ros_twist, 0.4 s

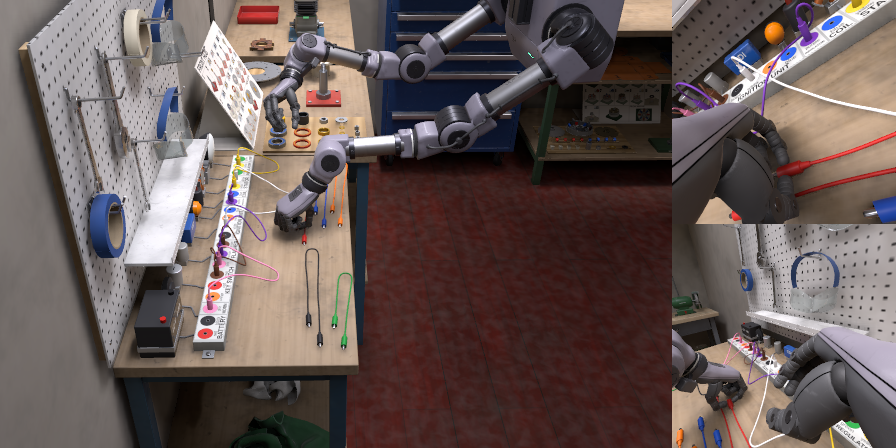R 692 -40 178, -17 69 -71, 87 44 21, 22, tips 15 28 124, 22 65 125, 5 65 125, -11 40 66, -27 38 60. L 701 198 -2, -8 2 -100, -99 -8 8, 3, tips 16 -32 108, 22 -56 109, 5 -43 74, -11 -40 66, -27 -38 59. Base. Camera 811 1647 1000, -12 -82 -56, -99 14 0

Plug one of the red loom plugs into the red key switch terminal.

right_twist: {linear: {x: 0.000, y: 0.000, z: 0.000}, angular: {x: 0.00, y: 0.00, z: 0.00}}
right_gripper: {position: 0.023}
right_thumb: {thumb_x: 0.000, thumb_y: 0.000, thumb_z: 0.000}
right_index: {index_x: 0.000, index_y: 0.000, index_z: 0.000}
right_middle: {middle_x: 0.000, middle_y: 0.000, middle_z: 0.000}
right_ring: {ring_x: 0.000, ring_y: 0.000, ring_z: 0.000}
right_little: {little_x: 0.000, little_y: 0.000, little_z: 0.000}
left_twist: {linear: {x: 0.000, y: 0.000, z: 0.046}, angular: {x: 0.00, y: 0.00, z: 0.00}}
left_gripper: {position: 0.000}
left_thumb: {thumb_x: 0.002, thumb_y: -0.012, thumb_z: -0.004}
left_index: {index_x: 0.000, index_y: 0.009, index_z: -0.003}
left_middle: {middle_x: 0.000, middle_y: 0.000, middle_z: -0.010}
left_ring: {ring_x: 0.000, ring_y: 0.000, ring_z: -0.010}
left_little: {little_x: 0.001, little_y: 0.000, little_z: -0.006}
cmd_vel: {linear: {x: 0.000, y: 0.000}, angular: {z: 0.000}}
